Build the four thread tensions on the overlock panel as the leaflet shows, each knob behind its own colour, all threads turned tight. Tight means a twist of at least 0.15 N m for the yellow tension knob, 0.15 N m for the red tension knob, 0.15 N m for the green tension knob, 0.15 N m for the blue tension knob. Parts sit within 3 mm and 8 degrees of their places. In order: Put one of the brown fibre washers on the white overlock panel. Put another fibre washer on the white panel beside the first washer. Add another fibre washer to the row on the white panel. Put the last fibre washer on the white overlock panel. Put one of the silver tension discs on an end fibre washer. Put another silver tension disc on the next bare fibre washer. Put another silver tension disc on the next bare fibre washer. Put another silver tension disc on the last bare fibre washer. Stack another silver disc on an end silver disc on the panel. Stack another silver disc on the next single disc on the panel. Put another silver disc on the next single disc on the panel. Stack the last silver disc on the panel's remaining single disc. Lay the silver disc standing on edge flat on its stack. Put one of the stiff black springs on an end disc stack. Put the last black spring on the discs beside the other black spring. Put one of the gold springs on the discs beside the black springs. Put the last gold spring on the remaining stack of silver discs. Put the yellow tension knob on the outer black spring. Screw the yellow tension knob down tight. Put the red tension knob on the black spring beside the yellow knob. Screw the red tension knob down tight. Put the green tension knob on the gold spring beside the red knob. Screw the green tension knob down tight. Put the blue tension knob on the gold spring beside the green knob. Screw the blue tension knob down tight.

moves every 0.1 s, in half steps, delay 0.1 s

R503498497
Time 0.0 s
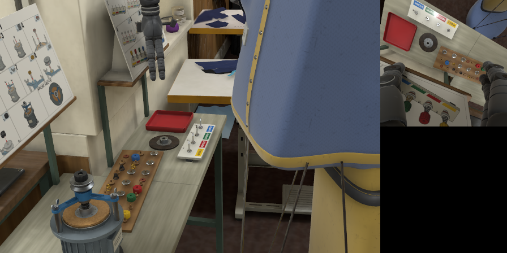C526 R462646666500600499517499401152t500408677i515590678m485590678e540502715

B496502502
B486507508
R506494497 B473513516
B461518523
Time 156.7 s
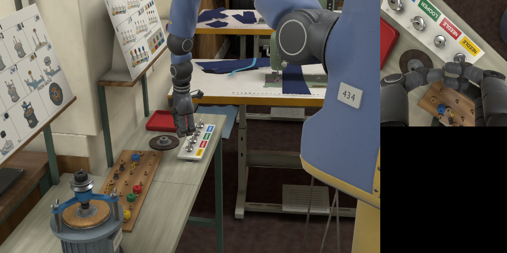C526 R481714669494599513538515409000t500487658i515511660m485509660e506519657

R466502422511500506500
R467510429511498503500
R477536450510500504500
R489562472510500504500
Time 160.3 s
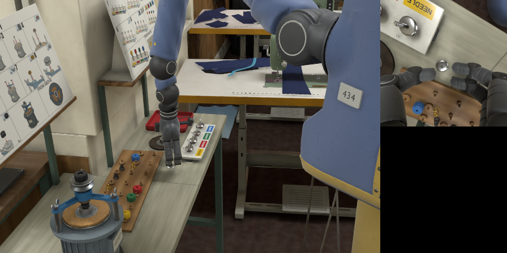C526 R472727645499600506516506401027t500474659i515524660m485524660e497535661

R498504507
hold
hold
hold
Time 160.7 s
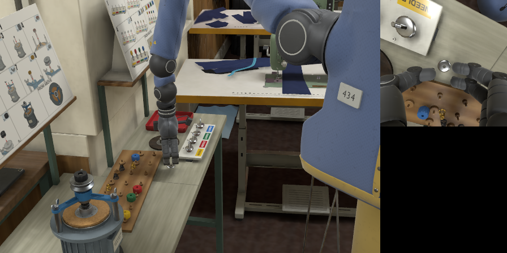C526 R472729647500600500511500401027t500474659i515524660m485524660e498535662

hold
R503498500
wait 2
R503506497
R503516497
R501522499
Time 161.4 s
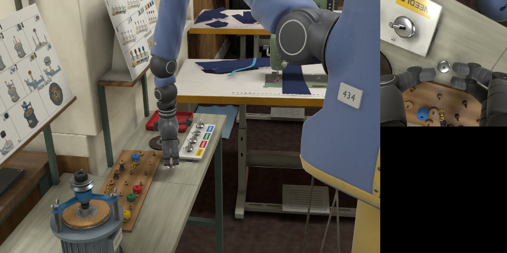C526 R472730647500600500511500401027t500474659i515524660m485524660e498536662

R501520499
R503518500
R503512500
R503506500
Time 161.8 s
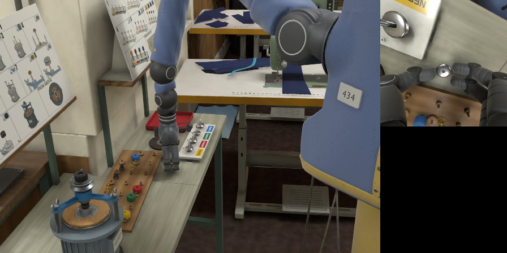C526 R472735647500600500511500401027t500474659i515524660m485524660e495541663

R503502500
hold
Rt500506500i500496500m500496500
Rt500507500i500495500m500495500
hold
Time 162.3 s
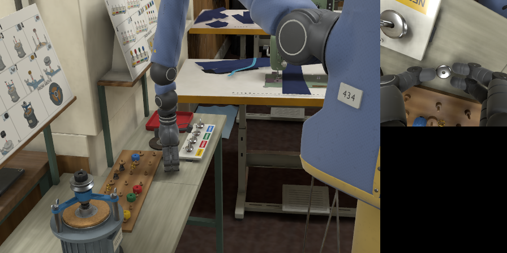C526 R472736647500600500511500401025t500476659i515523660m485523660e495542663

Rt500499500i500500501m500500501
R501500499t500500498i500499499m500499499
Rt500502498i500498499m500498499
hold
Ri500498499
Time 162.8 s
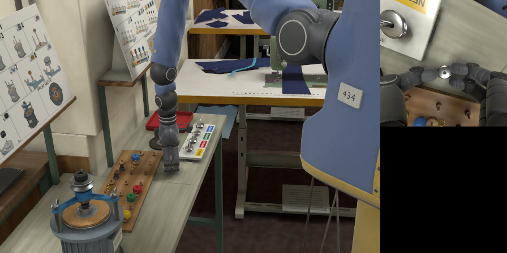C526 R472736647500600500511500401020t500478658i515521660m485521660e495542663

Rm500498499
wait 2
R501496499
R501490499
R503484500
R503478500
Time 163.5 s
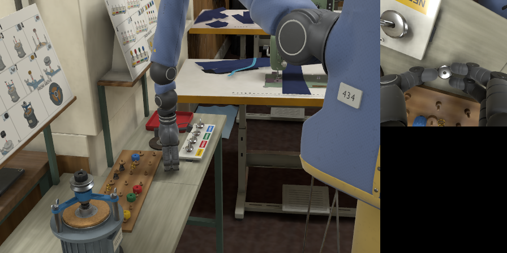C526 R472735647500600500511500401020t500478658i515521660m485521660e495541663

R504464504500506500500e518478502
R508450514500512500500
R522448540500524500500
R534452567500534500500
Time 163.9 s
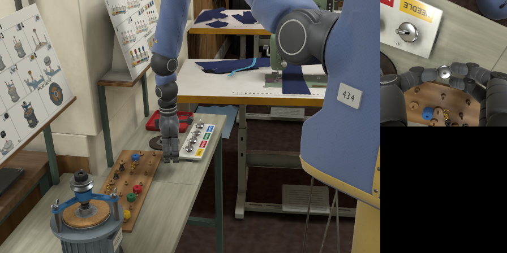C526 R474725651500600501501501400020t500478658i515521660m485521660e501532662

R540458584499544501500
R543462590499550501500
R544462588500552500500
R544462591500554500500
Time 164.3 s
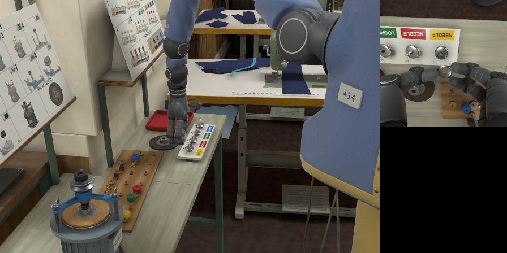C526 R483717670500600500465500406020t500478658i515521660m485521660e511523662

R543462590500554500500
R543464587500552500500
R540468581501546499500
R536480571501536499500
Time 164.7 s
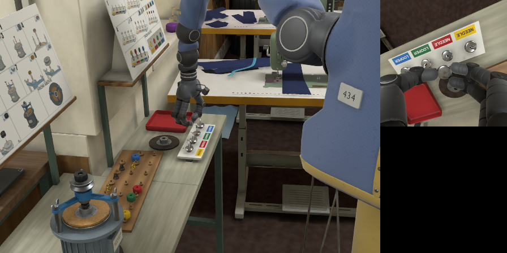C526 R491710688500600500434500425020t500478658i515521660m485521660e519518664

R525508548500528500500
R512534524501520501500
R504540507503510500500
R501528501501504499500
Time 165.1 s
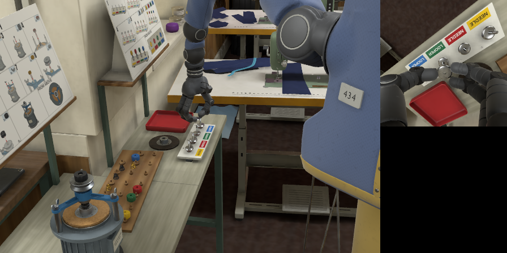C526 R496714697500600500421500439020t500478658i515521660m485521660e523521667

R500512497
hold
hold
hold
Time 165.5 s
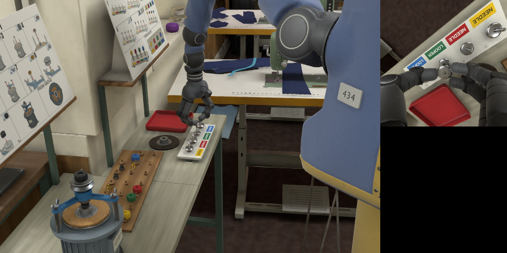C526 R496717697500600500420500439020t500478658i515521660m485521660e522525669

hold
hold
R500498497
R499498496
hold
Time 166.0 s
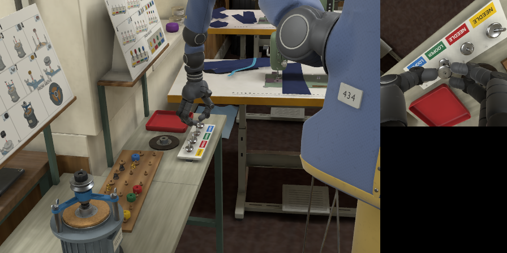C526 R496717697500600500420500439020t500478658i515521660m485521660e522525669

hold
hold
R501502501
R503506503
R503508500
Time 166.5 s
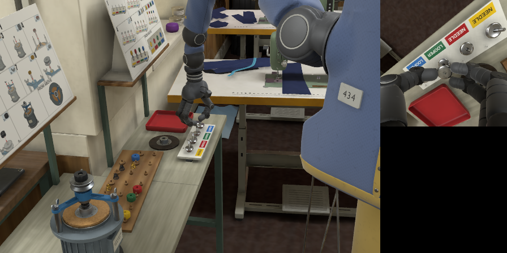C526 R496718697500600500420500439020t500478658i515521660m485521660e522525669

R501508499
R501506499
R501506499
R501506499
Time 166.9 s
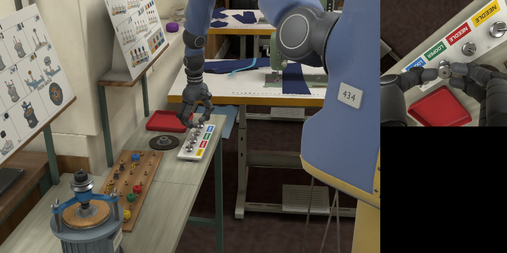C526 R496720698500600500420500439020t500478658i515521660m485521660e520528670

R501508499
R500512497
R500518497
R500522497
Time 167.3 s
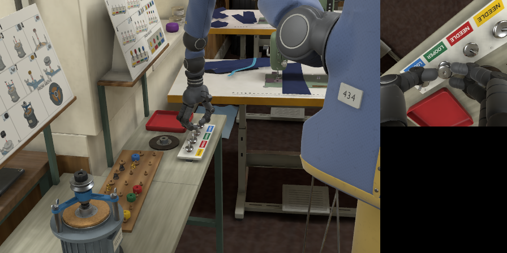C526 R496723698500600500420500439020t500478658i515521660m485521660e519531671

R501520499
R501512499501502501500
R501504499t500501500
R501500499500500500500i500499500m500499500
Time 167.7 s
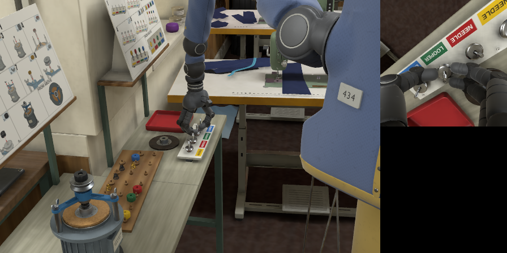C526 R496727698500600500420500440020t500478658i515521660m485521660e518534672

Rt500499500i500501500m500501500
Rt500498500i500503500m500503500
Rt500497500
Rt500497500
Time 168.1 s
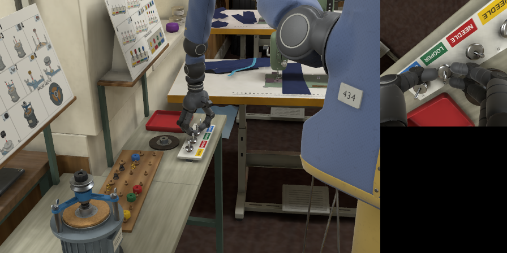C526 R496728698500600500420500440024t500476658i515523660m485523660e518534672

hold
Rm500501500
Rt500499500
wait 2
R500474497
R500450497
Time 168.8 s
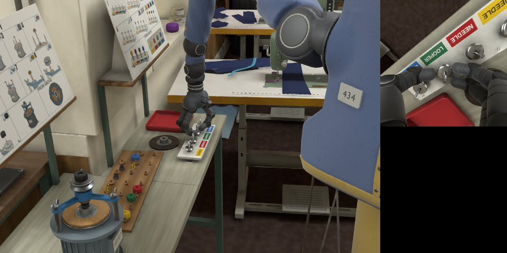C526 R496727698500600500420500440028t500474658i515524660m485524660e518534672

R501442499
R501448499
R501468499
R500490497
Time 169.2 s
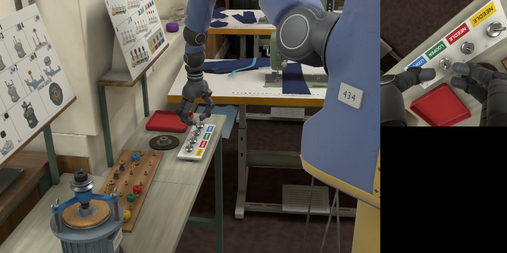C526 R496716698500600500420500440028t500474658i515524660m485524660e522524668

hold
hold
Rt500500501i500501501m500500501
Rt500492508i500508508m500508508
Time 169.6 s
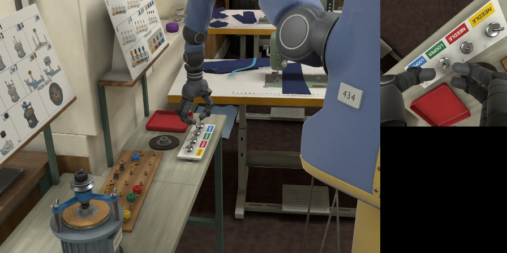C526 R496716698500600500420500440028t500474659i515524660m485524660e522524668

Rt500475518i500528518m500528518
Rt500449519i500551518m500550518
Rt500446510i500555509m500555509
Rt500461500
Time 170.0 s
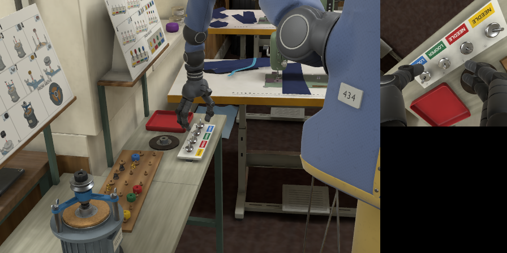C526 R496716698500600500420500440123t500427680i515573681m485572681e522524668

Rt500481496i500518497m500518497
R501496499
hold
R500494497t500504500i500496500m500496500
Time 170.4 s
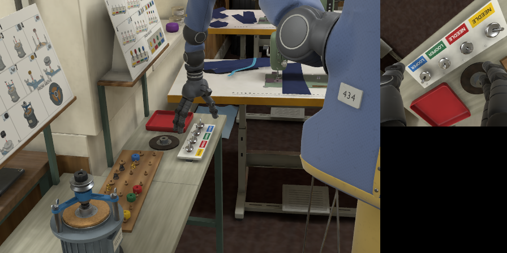C526 R496716698500600500420500440152t500408676i515590678m485590678e522524668

R496476493501502501500t500513500i500488500m500488500
R490460484501506501500i500488500m500488500
R478468466501508504500t500510500i500489500m500489500
R464486451501508504500t500507500i500489500m500489500
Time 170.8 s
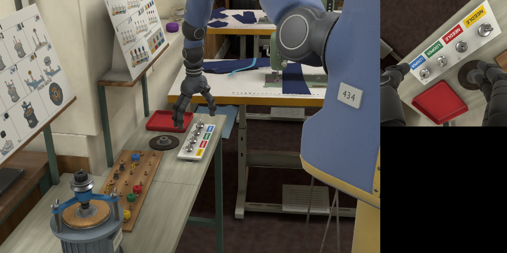C526 R493710694498600501418499443133t500421677i515576678m485576678e525519666

R458500446503508503500t500506500i500489500m500489500
R458506446503510503500t500506500i500489500m500489500
R458506443503512506500t500507500i500489500m500489500
R458504446504512507500t500507500i500489500m500489500
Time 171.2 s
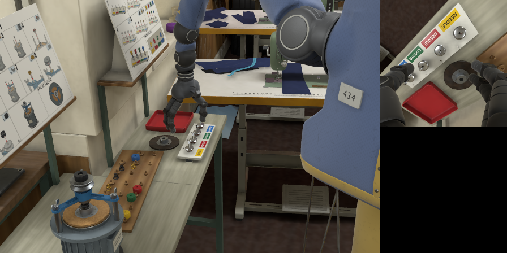C526 R485711684496600503414498448114t500428677i515565678m485564678e523519666

R460504444503512506500t500508500i500489500m500489500
R460504444503512506500t500509500i500489500m500489500
R460506444506512506500t500509500i500489500m500488500
R460506444506512506500t500509500i500488500m500488500
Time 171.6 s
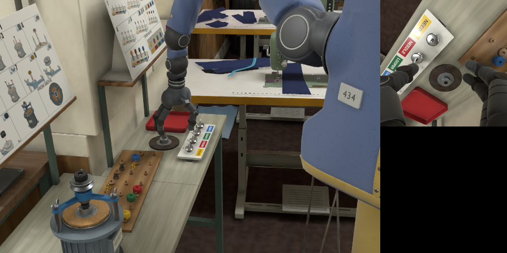C526 R475712672492599506410496457090t500438677i515551678m485551678e521521666

R458504446504512507500t500509500i500488500m500488500
R458504446504514507500t500509500i500488500m500488500
R461506446506514506500t500511500i500488500m500488500
R461506446506514506500t500511500i500487500m500487500
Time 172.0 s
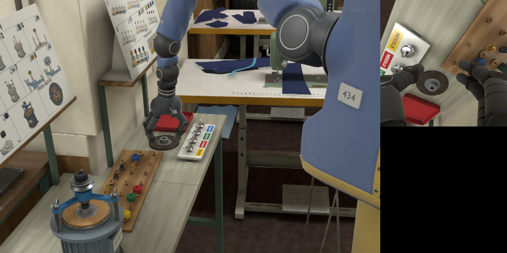C526 R464714659489599512406493467062t500451677i515535679m485535678e515527667

R460504444506514506500t500512500i500487500m500487500
R458504446506512503500t500512500i500488500m500488500
R455504448506512503500t500513500i500494500m500494500
R453504451506512506500t500513499i500495499m500496499
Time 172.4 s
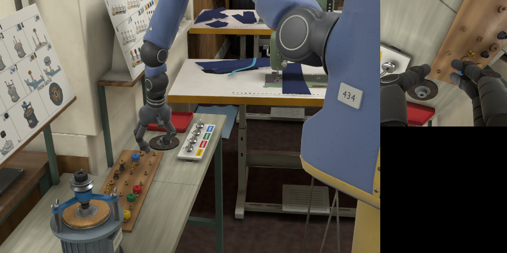C526 R455716648487598517403491477033t500466677i515522679m485521679e507535667

R451504453506512506500t500513500
R450504457507512504500t500502499i500496499m500497499
R448504458506512503500t500502500i500499500m500499500
R447504460506510503500t500502499
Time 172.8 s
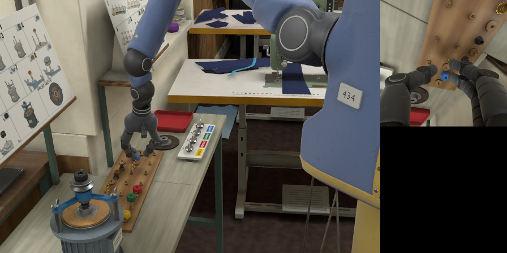C526 R443717638486597522402489486021t500475676i515518678m485519678e499545667

R447504460506508503500t500507498i500498499m500498499
R448504458506508503500t500500501i500501500m500500501
R451504461504508504500t500501500i500498500m500498500
R457508464503506503500t500500501i500502501m500501501
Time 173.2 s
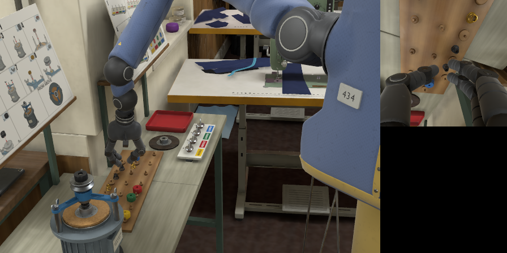C526 R431719629486596526401488492018t500478676i515518678m485518678e491557666

R469512474503504503500m500501500
R485516484
R496510493
hold
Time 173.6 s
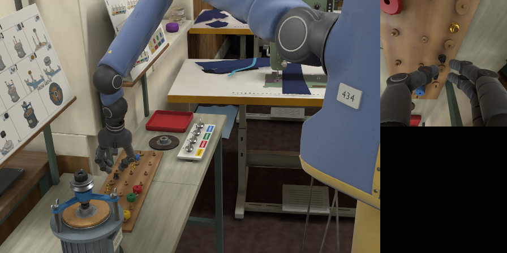C526 R426722626486595527401487494018t500479677i515519678m485519678e487565666

hold
hold
hold
hold
R504496501
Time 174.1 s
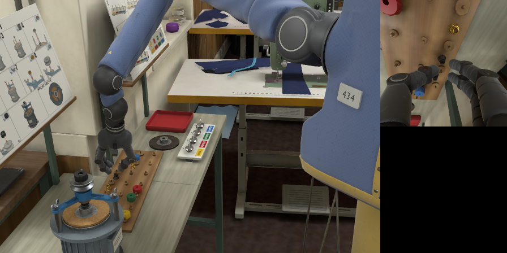C526 R426722626485595527401487494018t500479677i515519678m485519678e487565666

hold
R504496499
hold
hold
